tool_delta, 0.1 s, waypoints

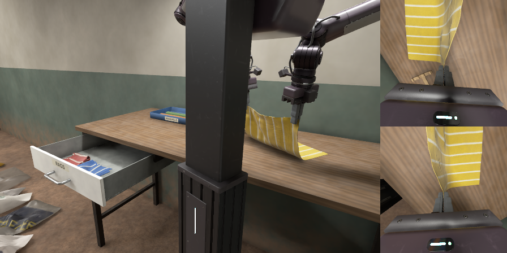R 361 193 739, 4 98 17, 89 -11 44, 2. L 249 194 974, 16 98 -8, -90 11 -43, 2. Base. Camera 1202, 0 28 96, 100 0 0

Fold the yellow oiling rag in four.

R499521506496500499498 L498480505504500500498 B501500500
